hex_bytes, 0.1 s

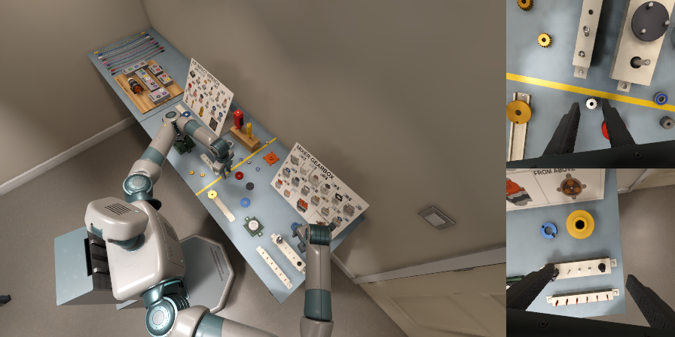R 201 1020 178, 0 100 0, 42 0 -91, 128. L -160 1137 608, 0 100 0, 50 0 87, 38. Base. Camera 1173, -1 87 49, 100 1 0

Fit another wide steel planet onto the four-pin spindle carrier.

800800800800800800000804805838800800800B36800800800
